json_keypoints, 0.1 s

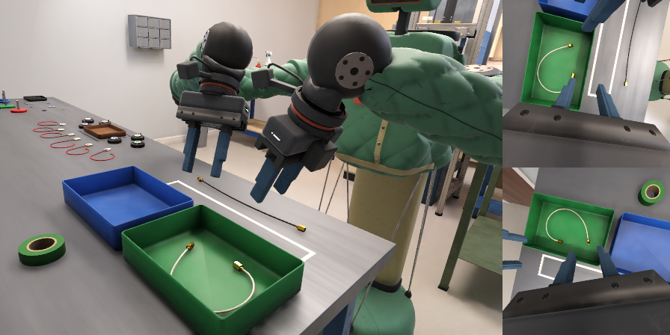R 905 48 140, 40 20 -90, 45 -89 0, 40. L 880 177 140, 0 -43 -90, -100 2 -1, 40. Camera 1227 453 329, -69 -64 -34, -69 72 7
{"right": {"points": [857.4, 23.9, 247.1, 891.6, 74.5, 139.5, 918.6, 20.8, 139.6]}, "left": {"points": [880.0, 228.5, 248.4, 849.8, 177.2, 140.0, 909.8, 176.1, 140.4]}}

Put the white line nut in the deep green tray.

{"right": {"points": [844.3, 15.7, 257.8, 877.9, 66.4, 150.1, 904.8, 12.7, 150.0]}, "left": {"points": [867.7, 237.1, 258.4, 836.9, 185.8, 150.2, 896.9, 184.7, 150.3]}}
